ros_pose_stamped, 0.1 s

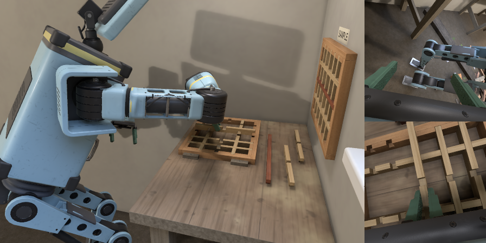R 579 -142 831, 31 -32 -89, -73 -69 0, 13. L 247 146 729, -21 -67 -71, -91 -12 39, 110. Camera -56 -1015 1300, 43 82 -38, 88 -48 -2
right_pose: {position: {x: 0.5788, y: -0.1420, z: 0.8309}, orientation: {x: 0.894, y: -0.385, z: 0.214, w: 0.090}}
right_gripper: {position: 0.0132}
left_pose: {position: {x: 0.2467, y: 0.1458, z: 0.7294}, orientation: {x: 0.739, y: -0.558, z: 0.125, w: 0.356}}
left_gripper: {position: 0.1100}

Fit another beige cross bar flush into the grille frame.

right_pose: {position: {x: 0.5800, y: -0.1404, z: 0.8299}, orientation: {x: 0.894, y: -0.384, z: 0.214, w: 0.090}}
right_gripper: {position: 0.0002}
left_pose: {position: {x: 0.2467, y: 0.1458, z: 0.7294}, orientation: {x: 0.739, y: -0.558, z: 0.125, w: 0.357}}
